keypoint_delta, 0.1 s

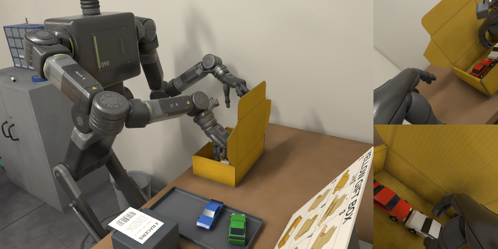R 107 549 892, 0 100 0, 84 0 -55, 48, tips 15 15 124, 24 78 125, 6 78 125, -10 40 65, -22 39 57. L 188 455 1179, 22 94 -27, -59 35 73, 96, tips 15 12 123, 24 -106 124, 6 -107 125, -10 -40 66, -21 -40 59. Base. Camera 1390, -2 41 91, 100 5 0

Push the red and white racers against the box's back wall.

R495444494500500499500501499t500500500i500499500r500500500l501500502 L500500500500500500499500500t501499500i500500500m500500500r500500499l499500499 B500500500
